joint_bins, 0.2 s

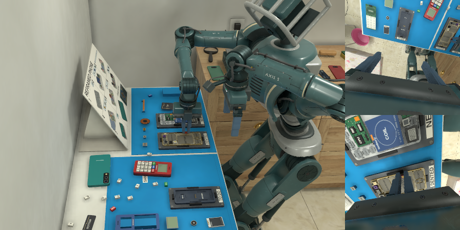R joints 87 21 -102 110 -98 79 3, 361 -29 32, 0 -1 -100, -100 4 0, 9. L joints 10 121 20 126 133 -94 40, 277 311 319, 0 0 -100, 0 -100 0, 110. Torso joints 352. Base. Camera 556 1292 1032, -8 -82 -57, -100 8 3

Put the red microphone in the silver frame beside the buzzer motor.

130 131 130 132 130 130 139 17 128 128 128 128 128 128 128 255 128 128 128 128
